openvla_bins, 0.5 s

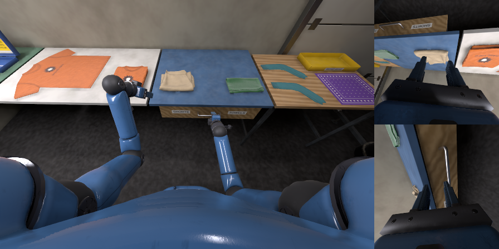R 182 -60 887, 2 -46 89, -1 89 46, 36. L -225 -168 687, 23 -9 97, -93 -30 19, 50. Base. Head 0 57. Camera 1507, 0 -54 -84

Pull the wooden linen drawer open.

128 147 158 128 128 128 98 128 147 157 128 128 128 136 128 128 128 128 128
